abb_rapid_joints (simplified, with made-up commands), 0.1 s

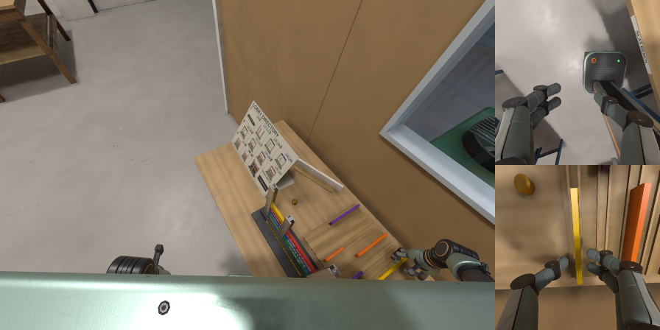R joints -18 46 58 59 -53 -59, 232 -608 82, 0 0 -100, 86 51 0, 26, tips 0 -22 145, 12 21 147, -12 21 147. L joints -52 4 139 1 -87 91, 152 250 242, 0 3 -100, -4 -100 -3, 49, tips 0 34 146, 12 -32 146, -12 -32 146. Torso joints 923. Base. Camera 122 -3 942, 55 1 -83, 2 -100 0
T_ROB_R: MoveAbsJ [-17.6,46.0,58.2,59.5,-52.6,-59.0], v10, fine, tool0;
T_ROB_R: g_MoveTo 26.3;
T_ROB_R: Set_thumb [0.0,-22.2,145.3];
T_ROB_R: Set_index [11.5,21.2,146.7];
T_ROB_R: Set_middle [-11.5,21.2,146.7];
T_ROB_L: MoveAbsJ [-51.5,4.1,138.9,0.8,-87.5,90.9], v10, fine, tool0;
T_ROB_L: g_MoveTo 49.0;
T_ROB_L: Set_thumb [0.0,33.6,145.6];
T_ROB_L: Set_index [11.5,-32.5,146.5];
T_ROB_L: Set_middle [-11.5,-32.5,146.5];
Set_torso [923.3];
Set_base [0.0,0.0,0.0];

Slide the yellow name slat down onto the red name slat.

T_ROB_R: MoveAbsJ [-17.7,46.0,58.3,59.4,-52.6,-58.9], v20, fine, tool0;
T_ROB_R: Set_thumb [0.0,-22.0,145.3];
T_ROB_R: Set_index [11.5,21.3,146.6];
T_ROB_R: Set_middle [-11.5,21.3,146.6];
T_ROB_L: MoveAbsJ [-51.5,4.2,138.9,0.8,-87.5,90.9], v10, fine, tool0;
T_ROB_L: g_MoveTo 49.6;
T_ROB_L: Set_thumb [0.0,33.8,145.6];
T_ROB_L: Set_index [11.5,-32.8,146.5];
T_ROB_L: Set_middle [-11.5,-32.8,146.5];
